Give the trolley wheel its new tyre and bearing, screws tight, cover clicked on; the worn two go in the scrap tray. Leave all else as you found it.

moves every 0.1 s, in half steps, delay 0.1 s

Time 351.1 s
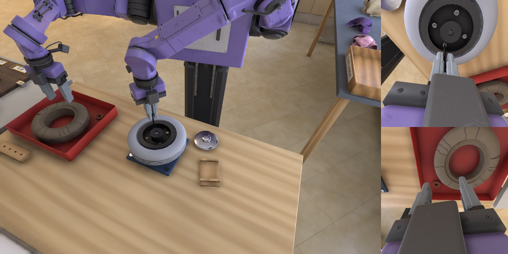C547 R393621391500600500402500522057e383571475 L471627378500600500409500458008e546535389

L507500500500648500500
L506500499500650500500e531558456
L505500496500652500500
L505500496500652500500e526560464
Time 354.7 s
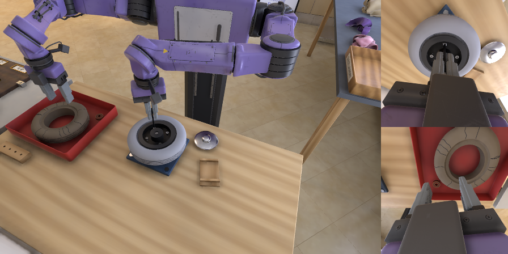C547 R394621391500600500402500522057e383571475 L472626376500600500595500532008e556567373

L504500505502336501500e497442510
L504500505500336500500
L503500507501334498500e492438519
L501498506501334498500
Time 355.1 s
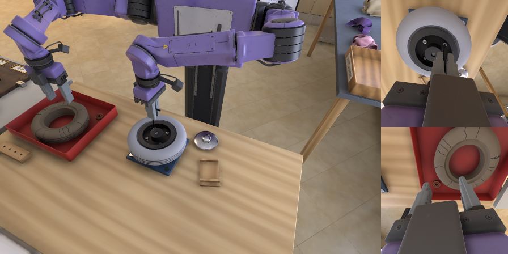C547 R394621391500600500402500522057e383571475 L473626377500600500535500594008e556558375

L498498506500336500500e486438527
L498498503500336500500
L497500505500336500500e481442533
L496498502500336500500
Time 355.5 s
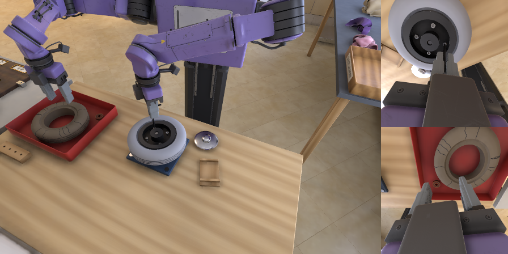C547 R394621391500600500402500522057e383571475 L473626378500600500449500586008e553548379

L496498502500336500500e474444540
L494498501500336500500
L494500501500336500500e469448549
L494500498500344500500
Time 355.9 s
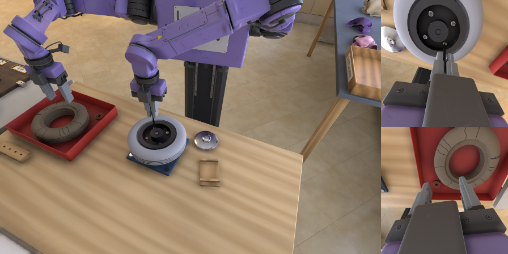C547 R394621391500600500402500522057e383571475 L472626378500600500401500514008e549539385

L495498497499384502500
L498498496
hold
hold
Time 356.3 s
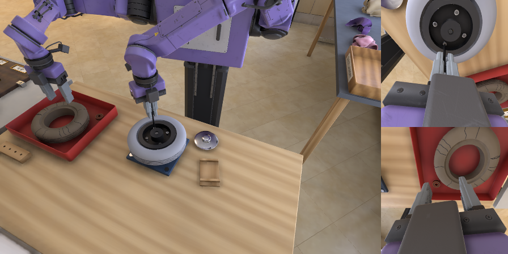C547 R393621391500600500402500522057e383571475 L471626378500600500415500448008e545532392

hold
hold
hold
L500508500
L500516500e497510493
